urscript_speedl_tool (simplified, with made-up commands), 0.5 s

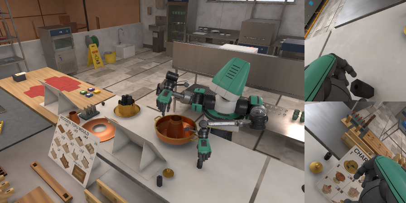R 79 644 1029, -1 100 0, -49 -1 -87, 28, tips 15 17 124, 15 77 125, 7 43 74, -10 40 66, -21 39 60. L 292 918 915, 0 100 0, 4 0 100, 31, tips 15 -15 124, 15 -79 125, 6 -44 74, -10 -41 66, -21 -39 60. Base. Camera 981, 0 48 88, 100 0 0

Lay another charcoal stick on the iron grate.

right: speedl(in_tool([0.000, 0.000, 0.000, 0.00, 0.00, 0.00]), a=5)
right: rq_move(178)
right: set_thumb([0.000, 0.000, 0.000])
right: set_index([0.000, 0.000, 0.000])
right: set_middle([0.000, 0.000, 0.000])
right: set_ring([0.000, 0.000, 0.000])
right: set_little([0.000, 0.000, 0.000])
left: speedl(in_tool([-0.001, 0.001, 0.009, -0.01, -0.01, 0.00]), a=5)
left: rq_move(173)
left: set_thumb([0.000, 0.000, 0.000])
left: set_index([0.000, 0.000, 0.000])
left: set_middle([0.000, 0.000, 0.000])
left: set_ring([0.000, 0.000, 0.000])
left: set_little([0.000, 0.000, 0.000])
set_base([0.000, 0.000, 0.000])
